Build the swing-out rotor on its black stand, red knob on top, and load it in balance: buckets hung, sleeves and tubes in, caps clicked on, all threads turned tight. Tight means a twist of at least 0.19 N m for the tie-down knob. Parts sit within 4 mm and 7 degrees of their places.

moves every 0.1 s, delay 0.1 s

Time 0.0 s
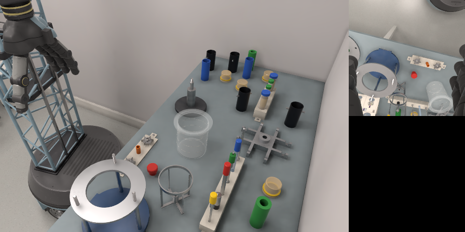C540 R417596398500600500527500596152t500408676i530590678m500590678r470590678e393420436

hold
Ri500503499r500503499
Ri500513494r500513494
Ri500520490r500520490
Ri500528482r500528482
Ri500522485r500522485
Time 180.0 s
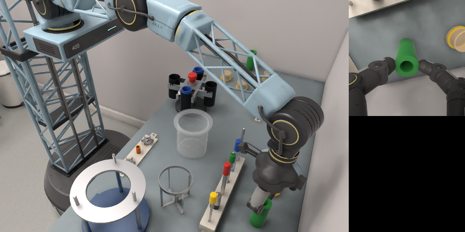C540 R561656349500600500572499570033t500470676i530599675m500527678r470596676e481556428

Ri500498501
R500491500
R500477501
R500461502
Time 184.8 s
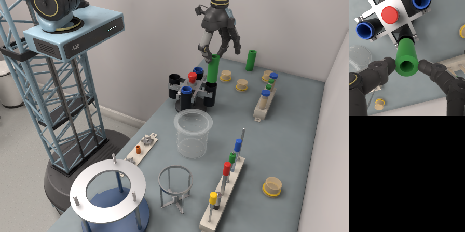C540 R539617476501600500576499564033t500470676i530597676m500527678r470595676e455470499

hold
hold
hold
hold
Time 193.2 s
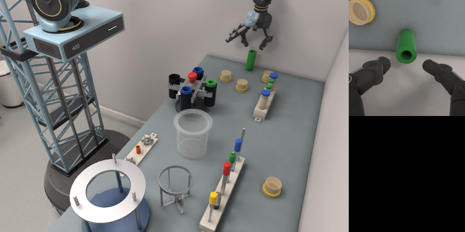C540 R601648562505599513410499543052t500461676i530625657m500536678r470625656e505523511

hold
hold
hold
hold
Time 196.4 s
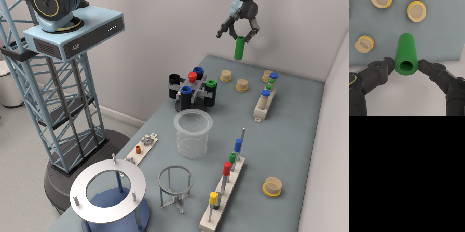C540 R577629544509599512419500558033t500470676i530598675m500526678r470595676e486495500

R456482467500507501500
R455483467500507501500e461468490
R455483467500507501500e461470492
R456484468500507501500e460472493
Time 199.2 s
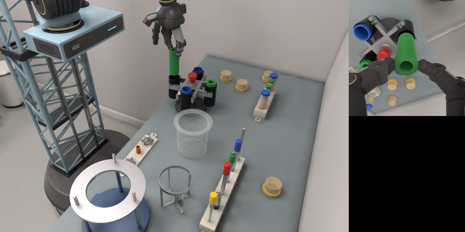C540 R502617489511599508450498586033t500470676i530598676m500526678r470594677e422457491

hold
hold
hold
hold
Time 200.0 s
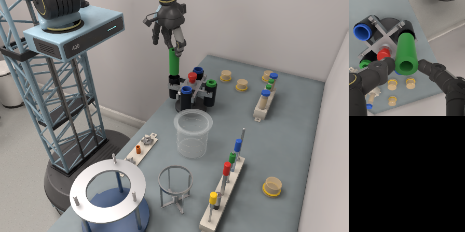C540 R502617489511599508450498586033t500470676i530598676m500526678r470594677e422457491

hold
hold
hold
hold
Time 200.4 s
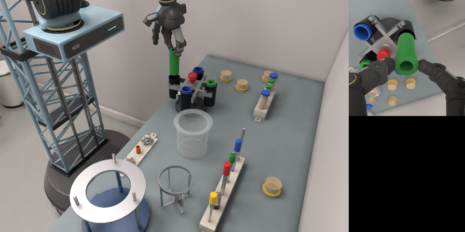C540 R502617489511599508450498586033t500470676i530598676m500526678r470594677e422457491

hold
hold
hold
hold
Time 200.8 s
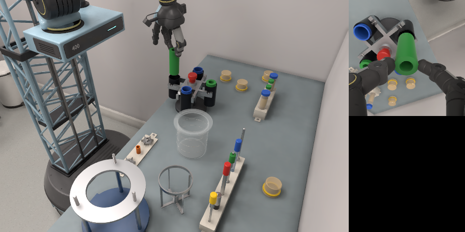C540 R502617489511599508450498586033t500470676i530598676m500526678r470594677e422457491

hold
hold
hold
hold
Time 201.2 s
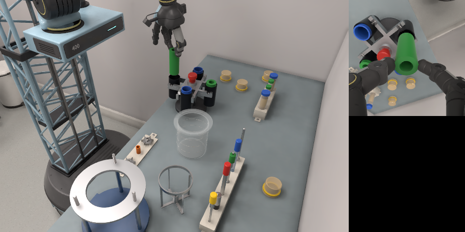C540 R502617489511599508450498586033t500470676i530598676m500526678r470594677e422457491

hold
hold
hold
hold
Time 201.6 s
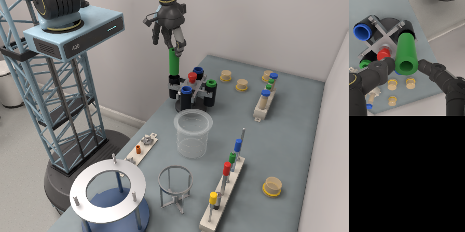C540 R502617489511599508450498586033t500470676i530598676m500526678r470594677e422457491

hold
R500507500
R500513500
R501516500
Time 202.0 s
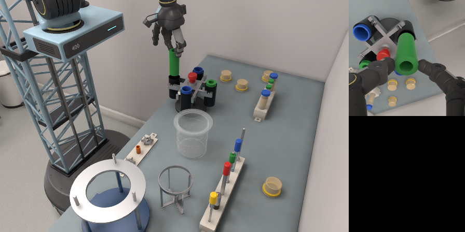C540 R502618490511599508450498586033t500470676i530598676m500526678r470594677e423458491

R500515501
R499517501
R499522500
R500529500
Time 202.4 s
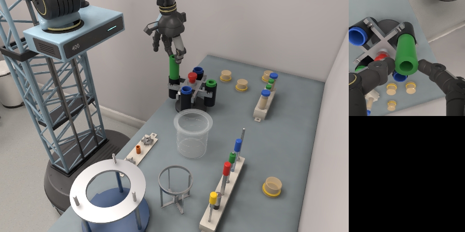C540 R502627490511599509449498586033t500470676i530598676m500526678r470594677e431461485

R500534500
R500532500
R500527500
R500519500
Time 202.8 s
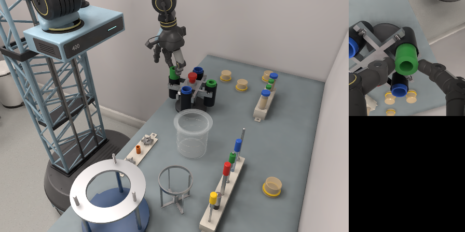C540 R502639490511599509450498586033t500470676i530598676m500526678r470594677e441466481

R500514500
R500507500
hold
hold
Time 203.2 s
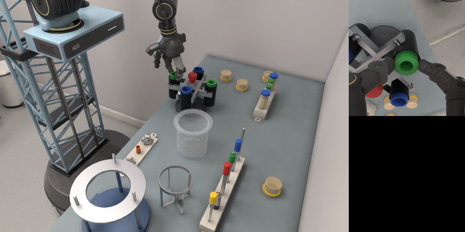C540 R502644490511599509450498586033t500470676i530598676m500526678r470594677e447470480

Rt500509498m500486496
R500500500500501500500t500503499m500495499
Rt500499500m500501500
hold
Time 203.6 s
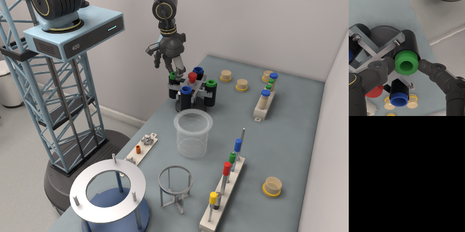C540 R502644490511599508450498587035t500469676i530598676m500527679r470594677e447470480

Rt500499500
R500497500t500499500m500500499
R500484500t500497500m500502500
R504471500499499500500t500498500i500502499m500502500r500502499e475485511
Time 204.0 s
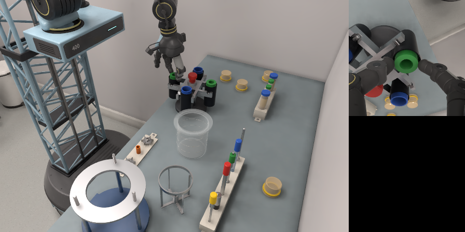C540 R502643490511599508450498587037t500468676i530598676m500528678r470594677e447469480

R520465502499498500500t500496500i500511494m500505500r500513493e481487514
R539470505499497501500t500498500i500516490r500517491e497496511
R553481506499497502500t500499500i500519487r500520487e515506505
R557491506499496502500i500516488m500501500r500516489e529514501
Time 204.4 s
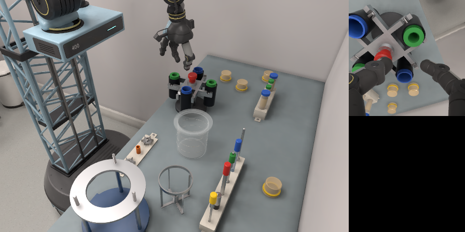C540 R513630491510599507448499585045t500465676i530609669m500533678r470608670e440465485

R558498507499496502500i500512491r500513490
R559502507499496502500i500507494r500509493
R560503507499497501500
R559503507498497501500
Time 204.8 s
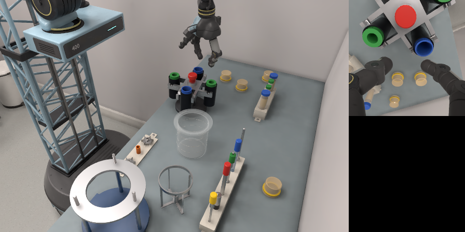C540 R540630494506600506443498582045t500465676i530623658m500533678r470623658e458475484

R559502507498496500500i500501499r500502499
R559503507498496500500i500501499
R559503506499496501500
R558503506499496501500e537532507
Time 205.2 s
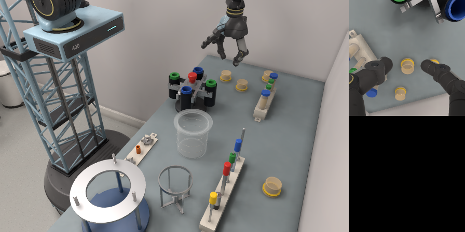C540 R561631496504600505439499579045t500465676i530624657m500533678r470625657e470483484

R559503507498496500500e536534509
R558503508498496500500e536536510
R558504507498497500500
R558507507498497500500
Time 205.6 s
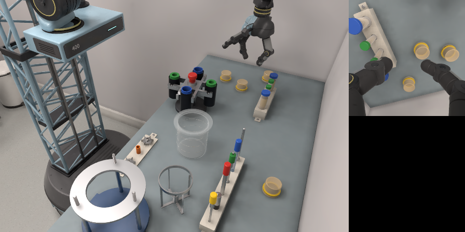C540 R585632499501600503434498575045t500465676i530624657m500533678r470624658e485498487

R555514507498496500500
R550521506498496500500
R535526503499498500500
R520526502
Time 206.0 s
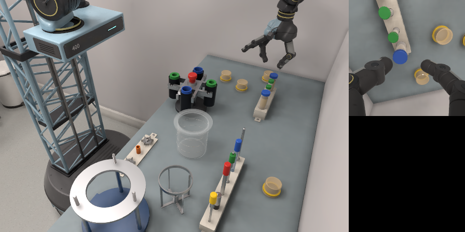C540 R608640502499600501431499572045t500465676i530624657m500533678r470624658e503523492

R507517500
R502507500
hold
hold
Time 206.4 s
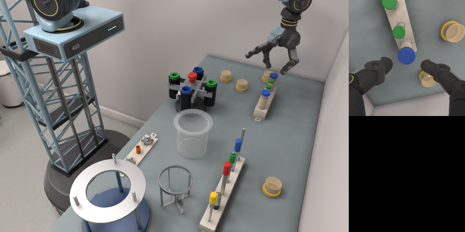C540 R610644502499600500431499572045t500465676i530624657m500533678r470624658e505527493

hold
hold
hold
hold
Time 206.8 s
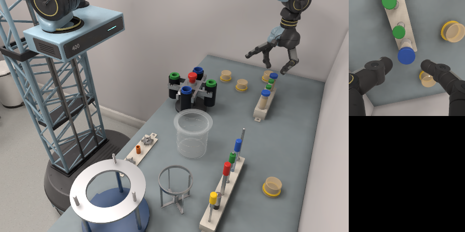C540 R610644502500600500431500572045t500465676i530624657m500533678r470624658e505527493

hold
hold
hold
hold
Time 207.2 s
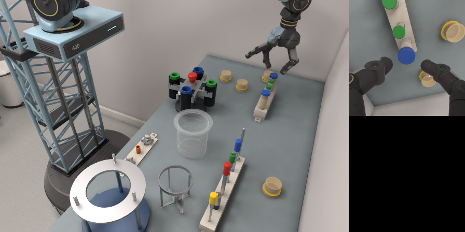C540 R610644502500600500431500572045t500465676i530624657m500533678r470624658e505527492

R499508499
R499516499
R500520499
R500517499t500502500m500498500
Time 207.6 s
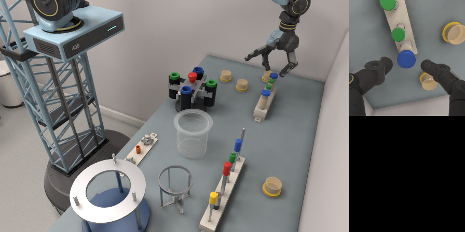C540 R610648501500600500431499572045t500465676i530624657m500533678r470624658e505528492

R500510500t500505500m500495500
R500505500m500495500
R500501500t500505500m500495500
Rt500505500m500495500
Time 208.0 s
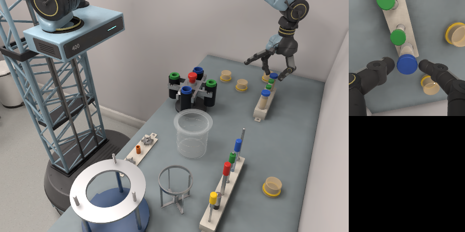C540 R610652501500600500431499572037t500469676i530624657m500529678r470624658e507531492

Rt500505500m500495500
Rt500505500m500495500
Rt500501499m500497499
Rt500504498i500496503m500493497r500499501
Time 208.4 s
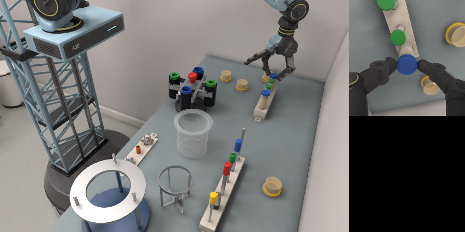C540 R610652501500600500431500572031t500472676i530624657m500526679r470624658e507531492

Rt500506498i500493506m500488496r500494505
Rt500507498i500492506m500488496r500490508
Rt500508498i500492506
Ri500492506r500492506
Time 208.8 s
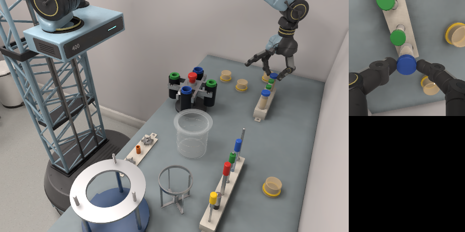C540 R610652501500600500431500572029t500472676i530618662m500524678r470617664e507531492

Ri500492505r500492505
R500489500i500492505r500492505
R500475500i500492505r500492505
R498460500i500493504r500492505
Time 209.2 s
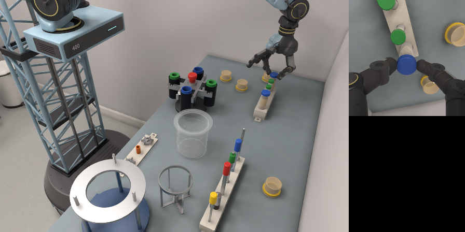C540 R610650501500600500431500572029t500472676i530608668m500525678r470608670e506530492

R494453500i500493504r500492504
R481456499i500493504
R464463499
R451471499500501501500i500494503r500496502
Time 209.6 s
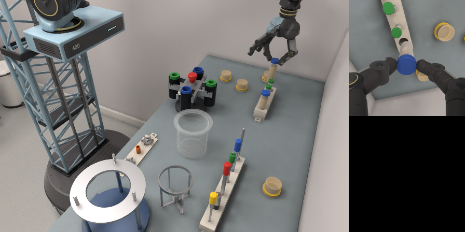C540 R605633501500600500431500572029t500472676i530600673m500525678r470599674e501519492

R446476500500502501500
R445481499
R444481500501502501500
R443480499e460458501
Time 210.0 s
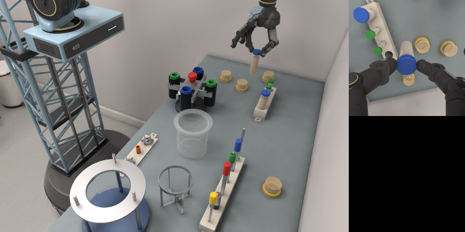C540 R583623501500600500432500573029t500472676i530596675m500525678r470596676e486497489

R443480500500502501500
R444481499
R445481500500501502500
R445481499501501502500
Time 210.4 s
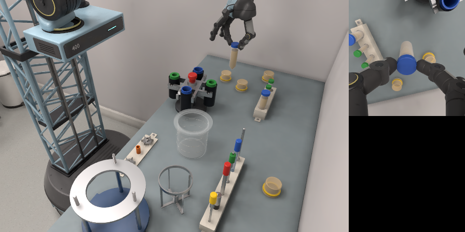C540 R557614501501600500434500575029t500472676i530596675m500525678r470595676e464477491

R444481499501502501500
R444482500500502501500
R445485500500502501500
R457498500
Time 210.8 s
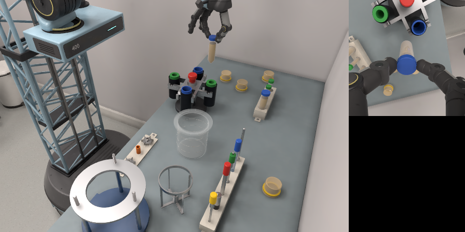C540 R537608501501600500436500577029t500472676i530595675m500525678r470595676e449467493

R474513499
R489516499
R498509500
hold
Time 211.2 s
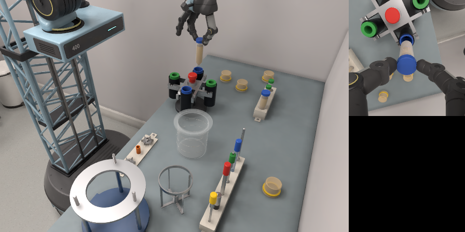C540 R528611501500600501436499577029t500472676i530595675m500525678r470595676e442464494

hold
R500500499
hold
hold
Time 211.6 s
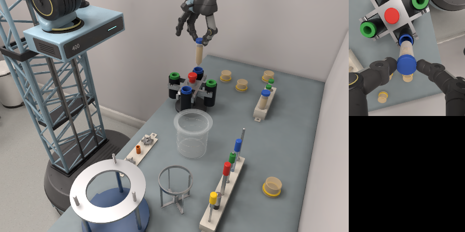C540 R528611501500600501436499577029t500472676i530595675m500525678r470595676e442464494

R500500499
R500501499
hold
hold
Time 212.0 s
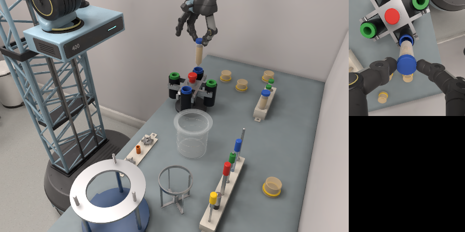C540 R527612501500600501436499577029t500472676i530595675m500525678r470595676e442464494

hold
hold
hold
hold
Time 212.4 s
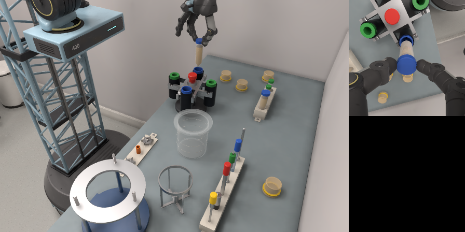C540 R527612501500600501436499577029t500472676i530595675m500525678r470595676e442464494

hold
hold
hold
hold
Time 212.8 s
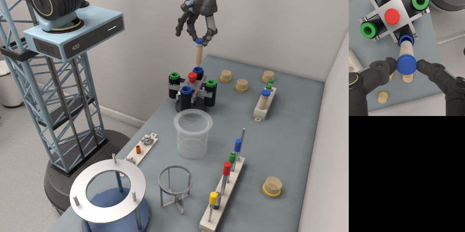C540 R527612501500600501436499577029t500472676i530595675m500525678r470595676e442464494

hold
hold
hold
hold
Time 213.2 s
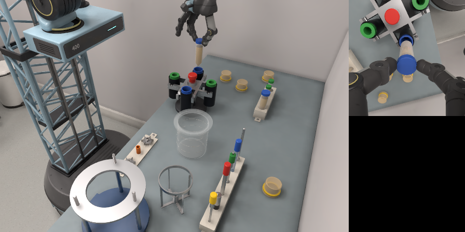C540 R527612501500600501436499577029t500472676i530595675m500525678r470595676e442464494

hold
hold
hold
hold
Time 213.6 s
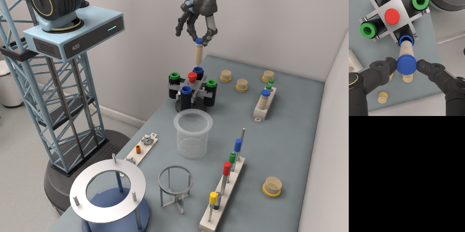C540 R527612501500600501436499577029t500472676i530595675m500525678r470595676e442464494

hold
hold
hold
hold
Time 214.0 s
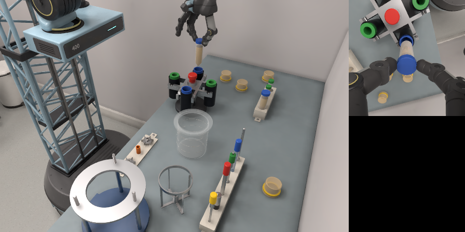C540 R527612501500600501436499577029t500472676i530595675m500525678r470595676e442464494

hold
hold
hold
hold
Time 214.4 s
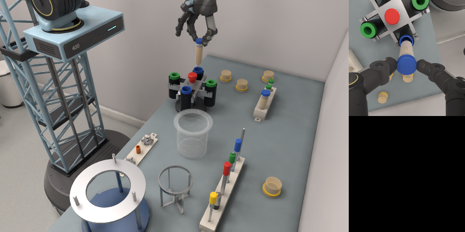C540 R527612501500600501436499577029t500472676i530595675m500525678r470595676e442464494

hold
hold
hold
hold
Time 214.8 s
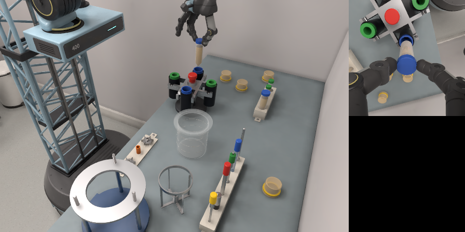C540 R527612501500600501436499577029t500472676i530595675m500525678r470595676e442464494

hold
R500507500
R501514499
R501517499
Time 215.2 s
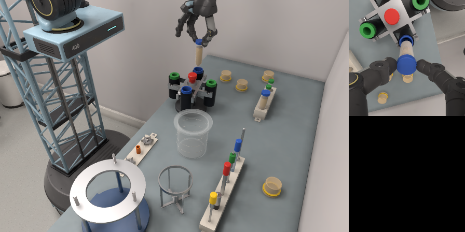C540 R527613501499600501436499577029t500472676i530595675m500525678r470595676e443464494

R501515499
R499517500
R500523500
R500531501
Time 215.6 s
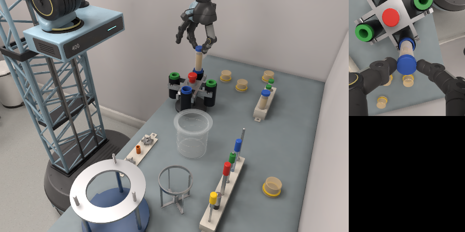C540 R528621500499600501436499577029t500472676i530595675m500525678r470595676e448467492

R500537501
R500535500e525515499
R500529499e521513500
R499521500e515510501
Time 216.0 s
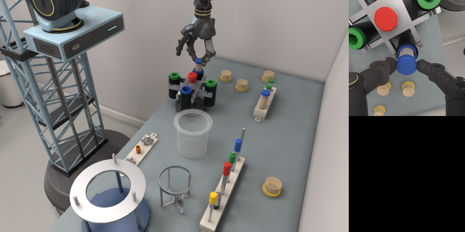C540 R528636501499600501436499577029t500472676i530595675m500525678r470595676e460474491

R499515500
R500507500
hold
hold
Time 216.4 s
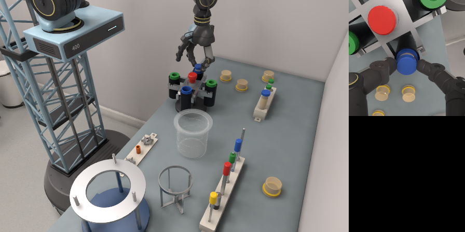C540 R528641501499600501436499577029t500472676i530595675m500525678r470595676e462476491

hold
R500500500
hold
R500500501
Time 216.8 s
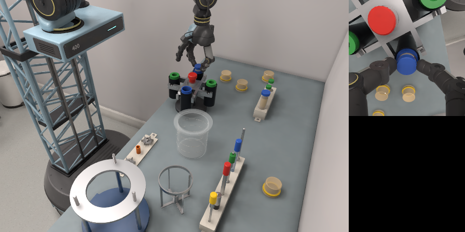C540 R528641501500600501436499577029t500472676i530595675m500525678r470595676e462476491

hold
hold
hold
Rt500506499m500492498r500499500
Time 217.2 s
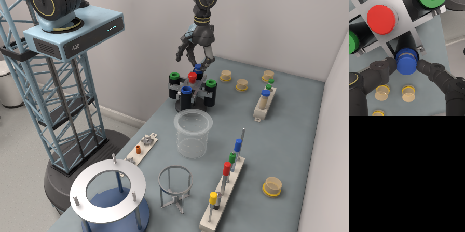C540 R528641501500600501436499577029t500472676i530595675m500525678r470595676e463476491

Rt500502499m500497499r500499500
Rt500499500m500501500r500501500
R500498500r500501500
R501487500t500499500
